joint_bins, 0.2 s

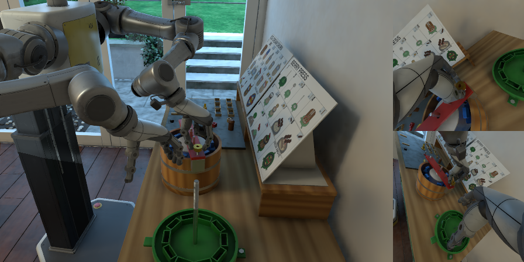R joints -10 89 12 131 97 -56 -11, 461 -409 1056, 0 0 -100, 68 73 0, 104, tips 9 -10 133, 25 112 135, 6 113 135, -11 113 131. L joints 91 6 -88 98 51 -92 119, 547 -221 1002, 2 -2 -100, -100 -9 -2, 11, tips 16 -33 134, 17 -71 135, 7 -48 69, -11 -46 61. Torso joints 772. Base. Camera 637 -931 1463, -11 86 -50, 99 14 2

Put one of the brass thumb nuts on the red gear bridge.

128 128 128 128 128 128 128 255 128 128 128 128 128 128 128 128 128 128 128 128 127 127 127 127 127 129 128 0 128 128 128 128 128 128 128 128 128 128 128 128 128 128 128 128
